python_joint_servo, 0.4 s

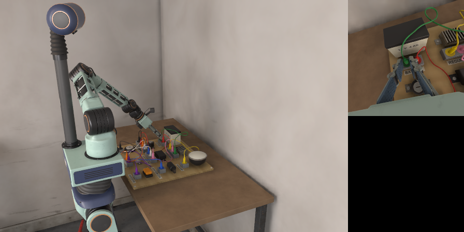R joints -96 65 -49 103 29 10 47, 460 413 64, 64 0 -77, 0 -100 0, 22. Torso joints 451. Base. Camera -200 -1309 873, 38 86 -35, 91 -41 -1
arm.servo_j([-1.668, 1.138, -0.856, 1.806, 0.502, 0.181, 0.817])
arm.gripper.move(0.022)
torso.move(0.451)
base.move(0.000, 0.000, 0.000)

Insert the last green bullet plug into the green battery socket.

arm.servo_j([-1.671, 1.124, -0.863, 1.810, 0.498, 0.189, 0.813])
